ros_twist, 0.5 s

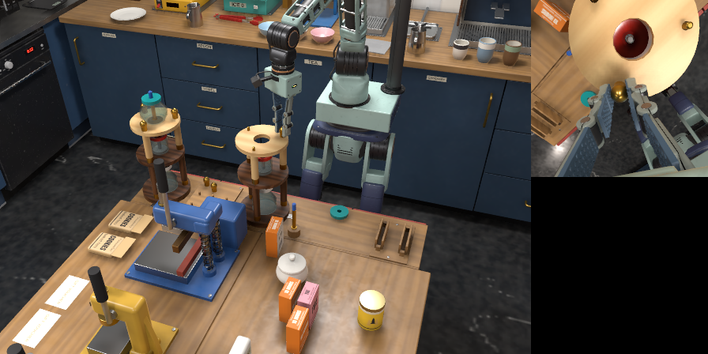R 481 -89 311, 2 -1 -100, -48 -88 0, 20. Base. Camera 1775 402 1172, -74 -31 -60, -37 93 -3

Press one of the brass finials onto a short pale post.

twist: {linear: {x: 0.001, y: -0.001, z: 0.000}, angular: {x: 0.00, y: 0.00, z: 0.00}}
gripper: {position: 0.000}
cmd_vel: {linear: {x: 0.000, y: 0.000}, angular: {z: 0.000}}
